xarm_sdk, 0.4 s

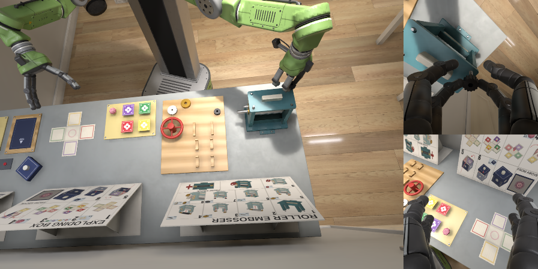R 566 -45 266, 55 56 -62, 74 -67 5, 126, tips 18 -74 147, 18 74 147, -18 74 147, -18 -74 147. L 281 695 204, 0 0 -100, -86 50 0, 38, tips 18 27 147, 18 -27 146, -18 -19 148, -18 19 148. Base. Camera 762 632 918, -29 -21 -94, -31 94 -12
right.set_servo_cartesian([566.4, -44.7, 265.8, 175.6, -51.6, 51.0])
right.set_gripper_position(850)
right.move_thumb(18.4, -73.9, 146.7)
right.move_index(18.4, 73.7, 146.7)
right.move_middle(-18.4, 73.7, 146.7)
right.move_ring(-18.4, -73.7, 146.7)
left.set_servo_cartesian([281.2, 695.1, 203.6, -179.8, 0.1, -120.2])
left.set_gripper_position(255)
left.move_thumb(18.4, 27.0, 146.5)
left.move_index(18.4, -26.8, 146.4)
left.move_middle(-18.4, -18.6, 147.9)
left.move_ring(-18.4, 18.8, 147.9)
base.move(0.0, 0.0, 0.0)

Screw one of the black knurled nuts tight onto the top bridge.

right.set_servo_cartesian([566.5, -44.4, 265.7, 175.5, -51.6, 51.1])
right.move_ring(-18.4, -73.6, 146.7)
left.set_servo_cartesian([281.2, 695.4, 193.0, -180.3, 0.1, -120.2])
left.set_gripper_position(257)
left.move_thumb(18.4, 27.1, 146.5)
left.move_index(18.4, -26.3, 146.2)
left.move_middle(-18.4, -3.5, 142.9)
left.move_ring(-18.4, 3.6, 142.9)
base.move(0.1, -0.1, 0.0)
